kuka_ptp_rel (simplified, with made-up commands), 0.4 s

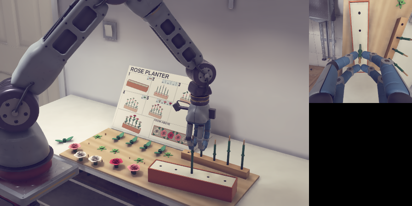R joints 40 36 105 -1 38 -49, 654 -351 174, -1 -1 -100, 98 17 -1, 7, tips 18 -12 147, 18 11 146, -18 8 145, -18 -7 145. Torso joints 499. Base. Camera -416 -927 802, 76 53 -37, 57 -82 0

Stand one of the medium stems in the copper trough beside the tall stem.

PTP_REL {A1 0.01, A2 -0.70, A3 -0.08, A4 0.02, A5 0.77, A6 -0.03}
GRIP(22.6)
SET_thumb({thumb_x 0.0, thumb_y -8.4, thumb_z 0.3})
SET_index({index_x 0.0, index_y 9.5, index_z 1.3})
SET_middle({middle_x 0.0, middle_y 10.2, middle_z 0.7})
SET_ring({ring_x 0.0, ring_y -10.2, ring_z 0.7})
